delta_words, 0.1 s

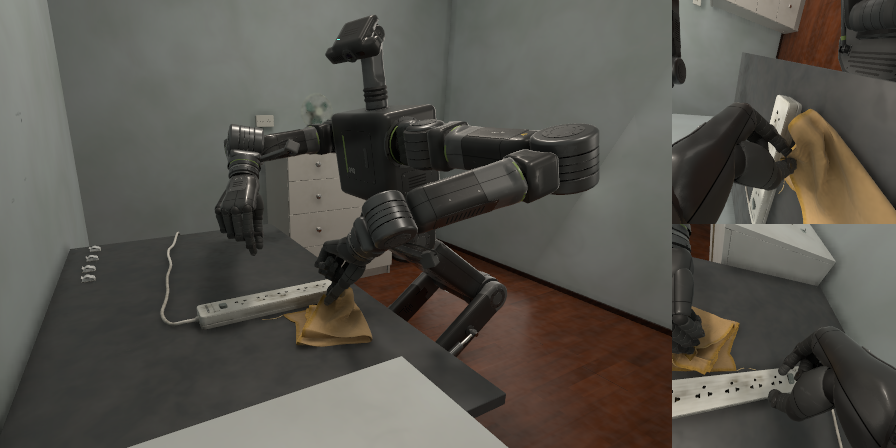R -154 242 726, 17 98 -5, -13 -2 -99, 10, tips 15 29 124, 15 65 125, 6 44 74, -10 40 66, -22 39 60. L -13 328 683, -50 86 -3, 9 2 -100, 0, tips 16 -39 124, 17 -53 125, 7 -44 64, -10 -42 57, -22 -41 52. Camera 1118, 0 26 96, 100 0 0

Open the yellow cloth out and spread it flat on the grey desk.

R right 0 open 1t500499500i500500500m500500500l500500500 L right 11 up 16 near 5t503473487i504527486m500499499r499499499l500500499
